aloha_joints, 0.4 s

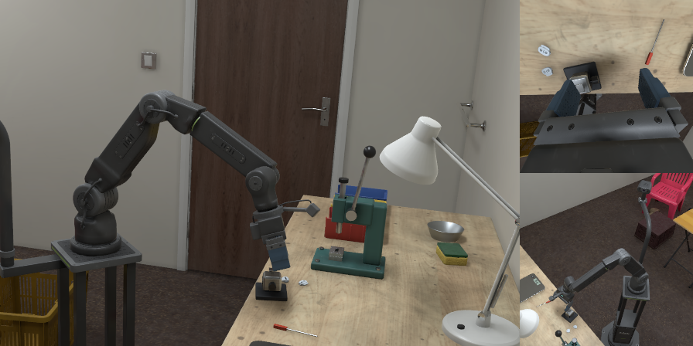R joints -34 30 88 0 43 156, 478 258 114, 27 18 -94, 83 -54 14, 94. Camera 1647 -599 699, -80 54 -26, 54 84 6
[-0.585, 0.528, 1.532, -0.004, 0.747, 2.719, 1.00]

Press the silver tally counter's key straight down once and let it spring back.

[-0.585, 0.565, 1.561, -0.004, 0.681, 2.720, 1.00]
